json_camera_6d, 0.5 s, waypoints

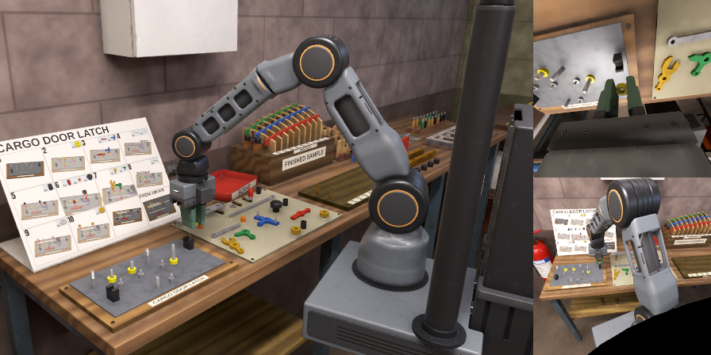R -172 100 1142, -4 94 33, 65 -23 72, 16. Base. Camera 562, 3 -94 -33
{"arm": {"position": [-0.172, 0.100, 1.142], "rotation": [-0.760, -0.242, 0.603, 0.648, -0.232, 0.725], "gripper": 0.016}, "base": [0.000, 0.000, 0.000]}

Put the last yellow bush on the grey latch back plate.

{"arm": {"position": [-0.216, 0.160, 0.999], "rotation": [-0.760, -0.239, 0.604, 0.648, -0.228, 0.726], "gripper": 0.000}, "base": [0.000, 0.000, 0.000]}
